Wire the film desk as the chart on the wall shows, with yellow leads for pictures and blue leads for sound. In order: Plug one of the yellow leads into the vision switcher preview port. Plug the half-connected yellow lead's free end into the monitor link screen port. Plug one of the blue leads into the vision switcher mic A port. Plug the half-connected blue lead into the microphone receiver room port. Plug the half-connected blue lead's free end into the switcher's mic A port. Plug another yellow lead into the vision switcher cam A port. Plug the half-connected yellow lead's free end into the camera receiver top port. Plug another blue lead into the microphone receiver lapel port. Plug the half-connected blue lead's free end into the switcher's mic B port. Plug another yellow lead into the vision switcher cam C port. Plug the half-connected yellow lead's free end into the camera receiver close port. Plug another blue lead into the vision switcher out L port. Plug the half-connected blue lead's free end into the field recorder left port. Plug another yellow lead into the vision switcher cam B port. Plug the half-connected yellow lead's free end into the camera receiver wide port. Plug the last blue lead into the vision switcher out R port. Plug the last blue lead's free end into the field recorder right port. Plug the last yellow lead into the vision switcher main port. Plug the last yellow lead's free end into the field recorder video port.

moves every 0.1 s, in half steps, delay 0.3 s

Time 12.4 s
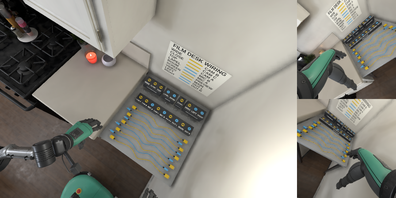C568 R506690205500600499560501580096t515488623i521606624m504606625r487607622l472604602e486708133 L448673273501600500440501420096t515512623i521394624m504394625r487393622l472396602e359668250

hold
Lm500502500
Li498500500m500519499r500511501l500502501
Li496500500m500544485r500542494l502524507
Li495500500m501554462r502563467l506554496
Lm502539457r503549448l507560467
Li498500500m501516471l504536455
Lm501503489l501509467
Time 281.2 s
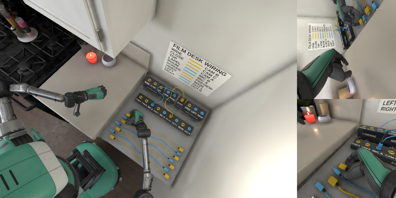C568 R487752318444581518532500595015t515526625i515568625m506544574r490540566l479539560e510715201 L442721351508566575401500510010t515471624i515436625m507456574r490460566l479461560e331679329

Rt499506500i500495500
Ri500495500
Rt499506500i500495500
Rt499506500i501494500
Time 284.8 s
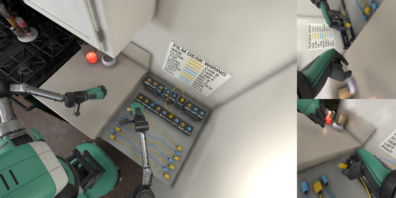C568 R491734325480596521496478597007t516532624i515562625m507545563r490543556l478541551e510707208 L442721351508566575401500510010t515471624i515436625m507456574r490460566l479461560e331679329

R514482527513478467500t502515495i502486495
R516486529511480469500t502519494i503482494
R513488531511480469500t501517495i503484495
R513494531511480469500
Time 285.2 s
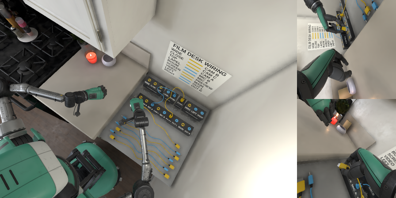C568 R493730330496596526478474594007t517532624i515562625m507545563r490543556l478542551e509705213 L442721351508566574401500510010t515471624i515436625m507456574r490460566l479461560e331679329

R516498529511480469500t501519493i503480492
R516502529511480469500t501518494i502482493
R516506529513480469500t501519493i503480492e492500519
R514512529513478467500t501515495i503485495
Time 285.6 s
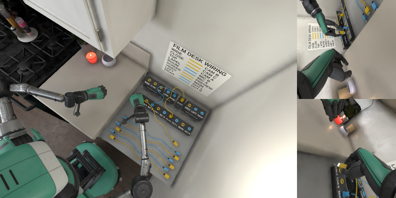C568 R498728338515592535455475586006t517533625i516562626m507545563r490543556l478542551e507705218 L442721351508566575401500510010t515471624i515436625m507456574r490460566l479461560e331679329

R514516525511478467500t501516495i503484495
R510520521511480469500t500515495i502486495
R509520515513480469500t501515495i502485495
R505524510511480469500
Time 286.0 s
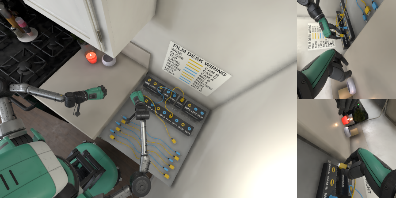C568 R501729344530583546437481575006t517532625i516562625m507545563r490543556l478542551e505705222 L442721351508566575401500510010t515471624i515436625m507456574r490460566l479461560e331678329

R503524506511480469500
R502520504510480471500
R502518502510482473500
R502514500506488480500
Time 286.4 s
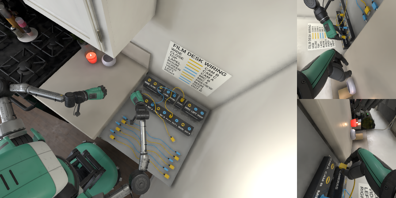C568 R503733348539573556425489565007t517532624i516562625m507545563r490543556l478542551e504709224 L442721351508566574401500510010t515471624i515436625m507456574r490460566l479461560e331678329

R500514500503494490500
R500508500
R500504500500498500500
hold
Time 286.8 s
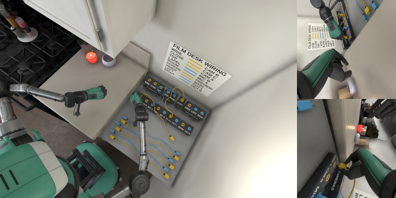C568 R504737349544561566416501554007t517532624i516562625m507545563r490543556l478542551e504712223 L442721351508566574401500510010t515471624i515436625m507456574r490460566l479461560e331678329

R500502500500500500500
hold
hold
hold
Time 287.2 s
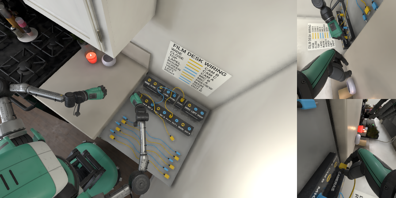C568 R504738349543560567415501553007t517532624i516562625m507545563r490543556l478542551e504713223 L442721351508566574401500510010t515471624i515436625m507456574r490460566l479461560e330678329

R500502502504498500500
R499508506506494501500
R500510504
R500504502
R500504500
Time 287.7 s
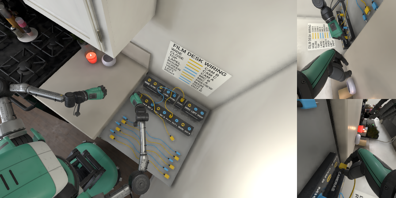C568 R504738349543560568415501553007t517532624i516562625m507545563r490543556l478542551e504713222 L442721351508566574401500510010t515471624i515436625m507456574r490460566l479461560e331678329

R500504500
R500504498
R502502498
R504502496
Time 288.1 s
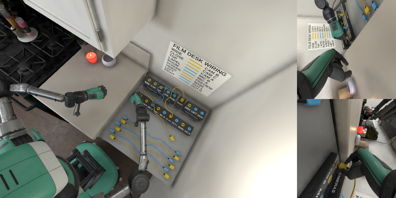C568 R504740350542559570414500551007t517532624i516562625m507545563r490543556l478542551e503715223 L442721351508566574401500510010t515471624i515436625m507456574r490460566l479461560e331678329

hold
R502502498498500498500t501516495i503483494
R500502500496500496500t501520493i503480492
R498504502497500494500t501523492i503477491
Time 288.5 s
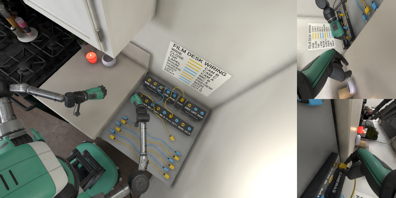C568 R504741350541559570414500551006t517532624i516562625m507545563r490543556l478542551e503716222 L441721351508566575401500510010t515471624i515436625m507456574r490460566l479461560e330678329

R498504502497500494500t502526490i505475489e502488504
R500506502496500496500t503529488i506472487
R500508502496500496500t503531486i506469485
hold
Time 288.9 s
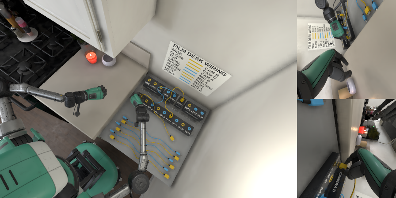C568 R504741350543558569414503551006t517532624i515561625m507545563r490543556l478542551e503715223 L441721351508566575401500510010t515471624i515436625m507456574r490460566l479461560e330678329

R502506500
Rt504531486
R502506500
hold
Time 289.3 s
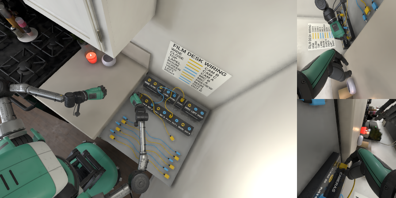C568 R504741350545558568414506551005t516533624i516561625m507545563r490543556l478542551e503713223 L441721351508566575401500510010t515471624i515436625m507456574r490460566l479461560e330679329

hold
R504508498
R506510497
R506512497498496500500
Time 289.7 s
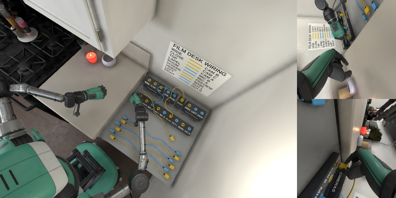C568 R504741350545558568414506551005t516533624i516562625m507545563r490543556l478542551e503713223 L441721351508566575401500510010t515471624i515436625m507456574r490460566l479461560e330679329

R506514499498492500500
R506516501498504500500
R506518501498516500500
R506518501498510500500
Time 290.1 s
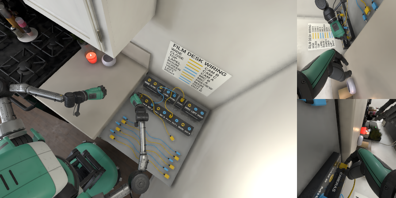C568 R504741349544558569414506550005t516533624i516562625m507545563r490543556l478542551e503714223 L441721351508566575401500510010t515471624i515436625m507456574r490460566l479461560e330679329

R508520499498498500500
R510518499498494502500
R510518499
Rt506530487i506469485
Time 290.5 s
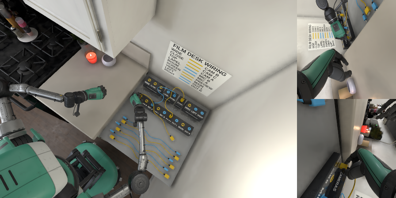C568 R504742349547558567416506554005t515534624i516562625m507545563r490543556l478542551e504713223 L441721351508566575401500510010t515471624i515436625m507456574r490460566l479461560e330679329

hold
hold
R506514501
R504508500t504523491i504476490
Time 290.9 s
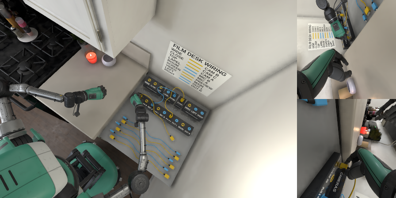C568 R505742349544558568414505551005t515534624i515562625m507545563r490543556l478542551e503714223 L441721351508566575401500510010t515471624i515436625m507456574r490460566l479461560e330679329

R502504500t501508498i501491498
R500500500t499500500i500501500e502488500
R500494500496502502500t500499500i500501500
R500486502496502506500t500499500i500501500
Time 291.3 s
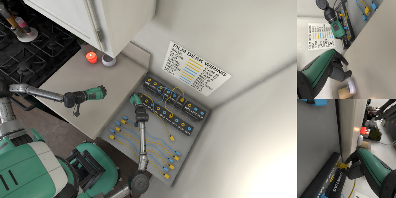C568 R505742349544558568414505551005t516534624i515562625m507545563r490543556l478542551e503714223 L441721351508566575401500510010t515471624i515436625m507456574r490460566l479461560e331679329

R500480504495504510500t500498500i500501500
R500478504495504510500t500496499i500503499
R500480504493504509500
R500484502495502508500t500497500i500501500m500499503r500498502l500499502
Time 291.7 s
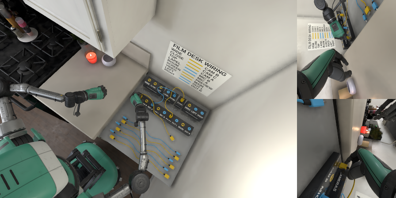C568 R505741349544561566415505552009t516532624i515565626m507545563r490543556l478542551e504712224 L442721351508566575401500510010t515471624i515436625m507456574r490460566l479461560e331679329

R500492502498502506500m500498507r500499504l500499503
Rm500498507r500497504l501498505
Rm500500506r500499505l501499503
Rm500500505r500500504l501498503
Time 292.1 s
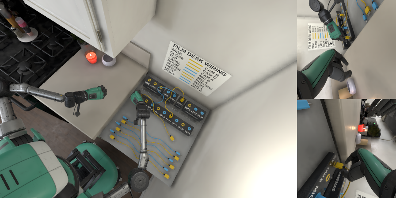C568 R504737350541566563416502554014t516528624i515568625m507545563r490543556l478542552e503710226 L441721351508566575401500510010t515471624i515436625m507456574r490460566l479461560e330679329

Rm500500502r500500504l501499503
Rm499500502r500500502
Rr500500502l500500502
R502502498500500498500r500500502
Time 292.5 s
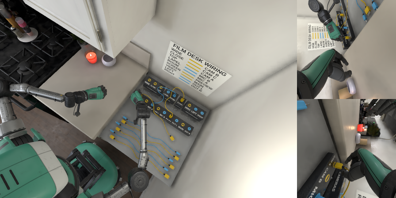C568 R504737350541567562416501554014t515527624i515567625m507543572r490541562l479540556e502709226 L442721351508566575401500510010t515471624i515436625m507456574r490460566l479461560e330679329

R502504500t500502500i500497500
R502504500t500504500i500495500
Ri500495500
Rt499504500i500494500
Rt499503500i500494500
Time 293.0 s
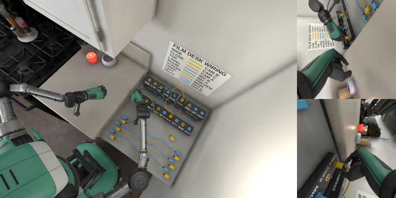C568 R505737350542566562416502555013t515527624i515567626m506543574r490540566l479539559e503710226 L442721351508566575401500510010t515471624i515436625m507456574r490460566l479461560e330679329

Rt500503500i501494500
Rt500504500i501494500
Rt500504500i501494500
Rt500504500i501494499
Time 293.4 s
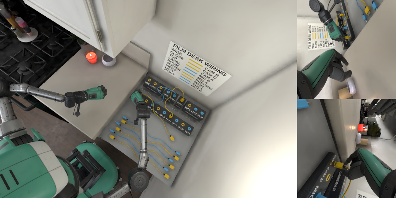C568 R505737350542566562416501554004t515532624i516560626m506543574r490540566l479539559e502710226 L442721351508566575401500510010t515471624i515436625m507456574r490460566l479461560e330679329

Rt500504500i500497499
Rt500501500i500496499
Rt501506498i502490497r500500499
Rt502512496i503484495m501500497r500500497l501500497
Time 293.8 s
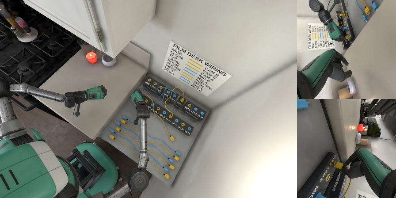C568 R505737350542566562416501554000t515536624i516555626m506543574r490540566l479539559e502710226 L441721351508566575401500510010t515471624i515436625m507456574r490460566l479461560e330679329

Rt502516494i503482493
Rm500500497r500500497
Rm500500497r500500497l501500497
Rt502514495i503485494m500500497r500500497
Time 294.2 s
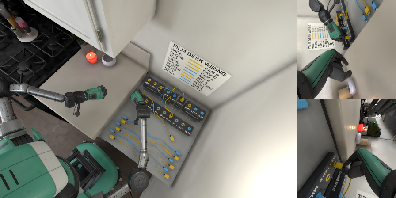C568 R505737350542566562416501554000t515536625i517553626m506543573r490540565l479539559e502710226 L441721351508566575401500510010t515471624i515436625m507456574r490460566l479461560e330679329

R500504498t502515495i503483493m500500497r500500497l500500498
R500508498m500500497r500500497l500500498
R504514496m500500497l500501498
R508518497m500500497r500501498
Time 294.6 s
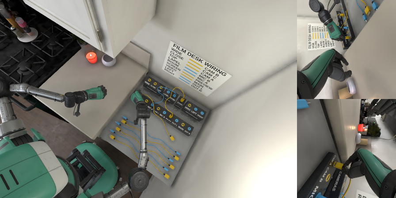C568 R505737350541566562416501554000t515536624i517553626m506543569r490540561l479539555e502710226 L441721351508566575401500510010t515471624i515436625m507456574r490460566l479461560e330679329

R510524497
R510528499m500501498r499501499l500501499
R512532497
R514536497
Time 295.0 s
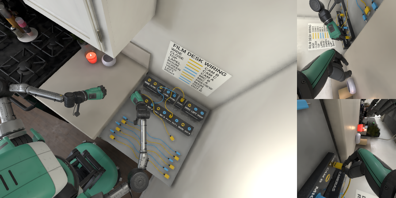C568 R504737350541566563416501554000t516537624i520553626m506543565r491540558l479540552e503710226 L441721351508566575401500510010t515471624i515436625m507456574r490460566l479461560e330679329

R516536497m500501500r500501499l500501499
R518538500
R514534497
R510536497
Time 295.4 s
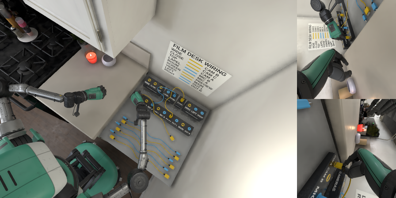C568 R505738350541565564416500554000t516537624i519553626m506544563r490541557l479541552e503711225 L441721350508566575401500510010t515471624i515436625m507456574r490460566l479461560e330679329

R512536497r500501499
R514534495
R516534495
hold
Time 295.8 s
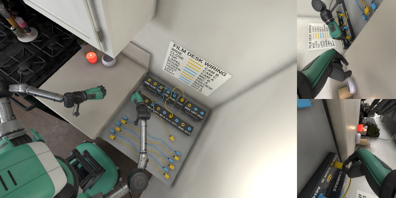C568 R505738350541565564416500554000t515538624i519554627m506545563r490542556l478542551e503712225 L441721351508566575401500510010t515471624i515436625m507456574r490460566l479461560e330679329

hold
R510520497
R506508499
R502500498
R500494498
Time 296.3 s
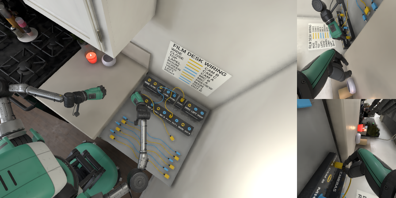C568 R505739350541565564416500554000t515539624i519555627m506545563r490543556l478542551e503712225 L441721351508566575401501510010t515471624i515436625m507456574r490460566l479461560e330679329

hold
R502500498
Rt499507497i498487495m500499502r500499502l500499501
Rt499496499i497501498m500500506r500498506l501498505
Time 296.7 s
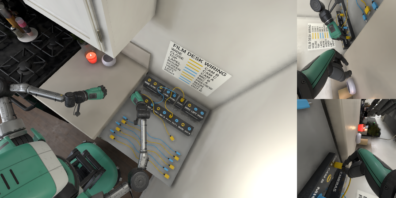C568 R505738350541566562416501554000t516538624i520554627m506545563r490543556l478542551e503711226 L442721351508566574401500510010t515471624i515436625m507456574r490460566l479461560e331679330

Rt499488500i497512499m500498508r500497507l501498507
Rt500488501i498515499m500499508r500499507l500499506
Ri498514499m500500502
R498498500i499505500m500500502r500500502l500500502
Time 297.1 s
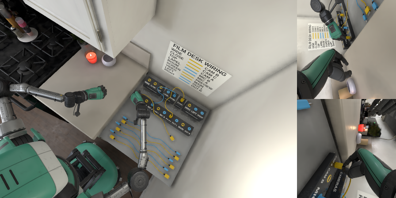C568 R505739350541567562416501554000t515537624i517555626m506544566r490541558l478540553e502711226 L441721351508566575401500510010t515471624i515436625m507456574r490460566l479461560e330679329

Rt500499500m500500502r500500502
R498498498r500500501
R491492489i500499500
R486486479i500499500
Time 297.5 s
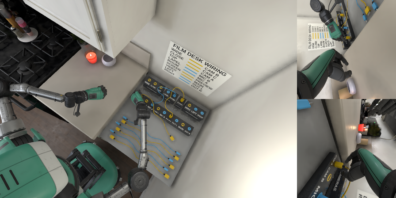C568 R505738350542566562416502555017t515525625i515570625m506544572r490540565l478539559e502711226 L442721351508566575401500510010t515471624i515436625m507456574r490460566l479461560e331679329

R482478472e516482473
R482474472500500502500
R484474477
R487476483500500502500
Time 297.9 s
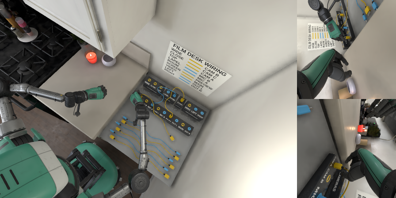C568 R503737348542566562416501555016t515525624i515569625m506543574r490540566l478539559e504710224 L442721351508566574401500510010t515471624i515436625m507456574r490460566l479461560e330679329

R493486491
hold
hold
R496492500499504506500
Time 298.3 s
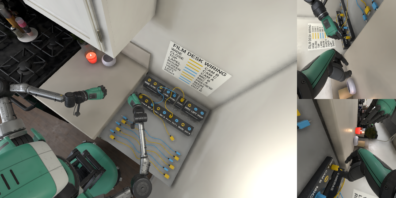C568 R500731343541567562416501555016t515525624i515569625m506543574r490540566l478539559e506707219 L442721351508566575401500510010t515471624i515436625m507456574r490460566l479461560e330679329

R488484499499510512500
R480474498496516520500
R472468500494518528500
R464458499493520530500
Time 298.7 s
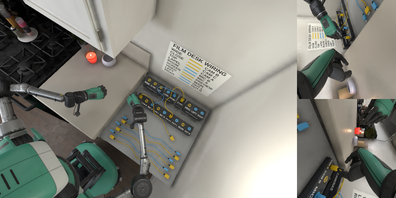C568 R499730343541567562417499556016t515525624i515569625m506543574r490540566l478539559e506706219 L442721351508566574401500510010t515471624i515436625m507456574r490460566l479461560e330679329

R460452499493522530500
R456448498493522532500
R454444496493522532500
R452444496493522532500e493466509
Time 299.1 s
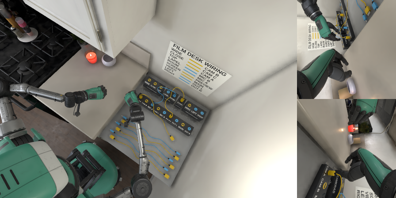C568 R494724342535576554426488566016t515525624i515569625m506543574r490540566l478539559e506703220 L442721351508566575401500510010t515471624i515436625m507456574r490460566l479461560e330679329

R452444496493522530500
R452444496495522530500
R452446498495522532500
R452446498493522532500
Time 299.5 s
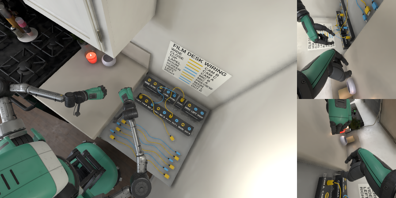C568 R484713341525586545442476578016t515525624i515569625m506543574r490540566l478539559e505697223 L442721351508566574401500510010t515471624i515436625m507456574r490460566l479461560e330679329

R454444496493522532500
R454444496493522532500
R454444496493522530500e485466515
R452444496493522530500e483462515
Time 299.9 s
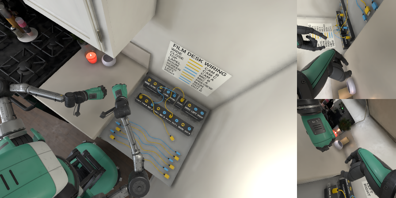C568 R473702340512592538462469587016t515525624i515569625m506543574r490540566l478539559e503691226 L442721351508566574401500510010t515471624i515436625m507456574r490460566l479461560e331679329

R452446496493522532500e483466513
R452446496495522532500
R456446494493522530500
R454446494493522530500
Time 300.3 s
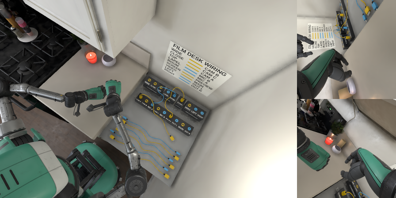C568 R463690339497594533484467593016t515525624i515569625m506543574r490540566l478539559e499684229 L442721351508566575401500510010t515471624i515436625m507456574r490460566l479461560e331679329

R454446496493522532500
R452448496493522532500
R452448496493522530500
R454446494495522530500
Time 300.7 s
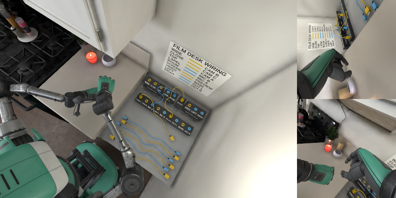C568 R453678338481593531507470595016t515525624i515569625m506543574r490540566l478539559e495678232 L442721351508566575401500510010t515471624i515436625m507456574r490460566l479461560e330679329

R454448494495522532500
R456450494493522532500e473466506
R458454494493522530500
R464458495493520530500
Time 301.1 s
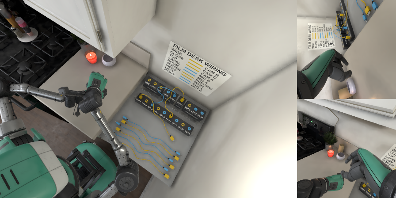C568 R442667338465588531528478594016t515525624i515569625m506543574r490540566l478539559e490672235 L442721351508566575401500510010t515471624i515436625m507456574r490460566l479461560e330679329

R470466495496520528500
R476472498496516524500
R480478498497512516500
R484484499497506508500
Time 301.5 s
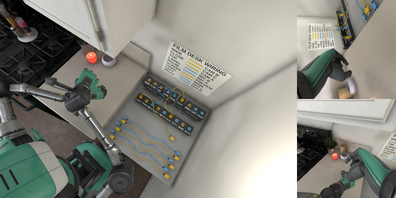C568 R433657336451580534546491588016t515525624i515569625m506543574r490540566l478539559e484666236 L441721351508566574401500510010t515471624i515436625m507456574r490460566l479461560e331679329

R488488497
R494492498
hold
hold
